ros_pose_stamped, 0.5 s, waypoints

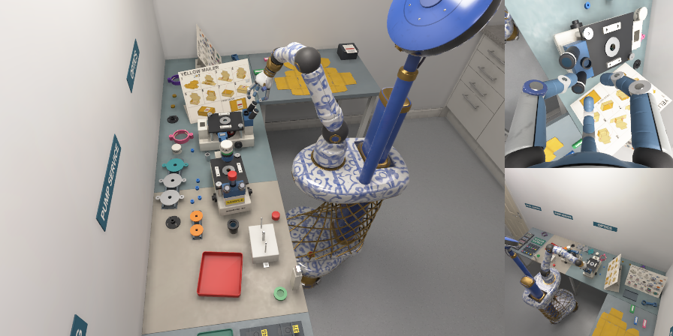R 353 -371 1085, 45 -3 -89, 64 -69 34, 40, tips 0 -28 147, 24 14 146, -24 14 146. Base. Camera 551 991 2093, -9 -66 -75, -99 14 0
pose: {position: {x: 0.3534, y: -0.3706, z: 1.0854}, orientation: {x: 0.896, y: 0.380, z: 0.205, w: 0.105}}
gripper: {position: 0.0399}
thumb: {thumb_x: 0.0000, thumb_y: -0.0281, thumb_z: 0.1466}
index: {index_x: 0.0241, index_y: 0.0137, index_z: 0.1462}
middle: {middle_x: -0.0245, middle_y: 0.0138, middle_z: 0.1463}
base: {forward: 0.0000, left: 0.0000, turn_left: 0.000}

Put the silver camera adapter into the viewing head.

pose: {position: {x: 0.4912, y: -0.2961, z: 1.0310}, orientation: {x: 0.985, y: 0.131, z: 0.106, w: 0.022}}
gripper: {position: 0.0405}
thumb: {thumb_x: 0.0000, thumb_y: -0.0274, thumb_z: 0.1462}
index: {index_x: 0.0243, index_y: 0.0137, index_z: 0.1461}
middle: {middle_x: -0.0255, middle_y: 0.0141, middle_z: 0.1468}
base: {forward: 0.0001, left: 0.0000, turn_left: 0.000}
